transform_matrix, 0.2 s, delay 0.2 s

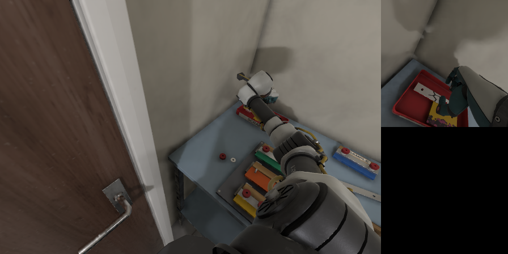R 377 -764 64, 1 -10 -99, 7 -99 10, 21, tips 17 22 106, 17 72 108, 6 44 74, -10 40 67, -21 39 60. Base. Head -39 44. Camera 69 -59 611, 53 -45 -72, -63 -77 2
matrix: 0.997 0.072 0.007 0.377 0.072 -0.992 -0.104 -0.764 -0.001 0.104 -0.995 0.064; gripper: 0.021; thumb: 0.017 0.022 0.106; index: 0.017 0.072 0.108; middle: 0.006 0.044 0.074; ring: -0.010 0.040 0.067; little: -0.021 0.039 0.060
base: 0.000 0.000 0.000
head: -0.688 0.771

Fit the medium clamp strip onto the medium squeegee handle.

matrix: 0.974 0.225 0.022 0.394 0.227 -0.969 -0.100 -0.747 -0.001 0.102 -0.995 0.101; gripper: 0.025; thumb: 0.017 0.019 0.106; index: 0.017 0.075 0.108; middle: 0.006 0.044 0.073; ring: -0.010 0.040 0.066
head: -0.686 0.772
